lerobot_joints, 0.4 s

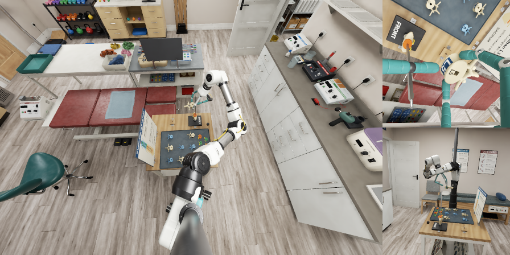R joints -56 54 92 88 -91 109 119, 198 -683 1211, 34 16 -93, 83 41 38, 44, tips 0 -18 168, 29 15 200, -30 17 201. Torso joints 525. Base. Head -69 61. Camera -7 -74 2031, 17 -44 -88, -94 -35 0
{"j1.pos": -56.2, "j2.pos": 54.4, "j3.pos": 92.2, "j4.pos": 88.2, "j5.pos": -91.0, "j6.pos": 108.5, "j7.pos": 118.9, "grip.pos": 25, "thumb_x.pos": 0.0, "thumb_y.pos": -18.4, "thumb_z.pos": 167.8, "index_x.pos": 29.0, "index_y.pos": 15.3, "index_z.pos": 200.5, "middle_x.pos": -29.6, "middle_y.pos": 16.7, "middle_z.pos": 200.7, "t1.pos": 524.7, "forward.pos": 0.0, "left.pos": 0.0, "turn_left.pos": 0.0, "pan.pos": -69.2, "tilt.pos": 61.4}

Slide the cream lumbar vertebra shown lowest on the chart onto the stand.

{"j1.pos": -59.8, "j2.pos": 65.4, "j3.pos": 99.5, "j4.pos": 66.4, "j5.pos": -95.7, "j6.pos": 111.7, "j7.pos": 109.0, "grip.pos": 17, "thumb_x.pos": 0.0, "thumb_y.pos": -18.4, "thumb_z.pos": 167.9, "index_x.pos": 11.3, "index_y.pos": 13.9, "index_z.pos": 197.3, "middle_x.pos": -11.7, "middle_y.pos": 14.3, "middle_z.pos": 197.4, "t1.pos": 524.7, "forward.pos": 0.0, "left.pos": -0.1, "turn_left.pos": 0.0, "pan.pos": -69.3, "tilt.pos": 61.4}
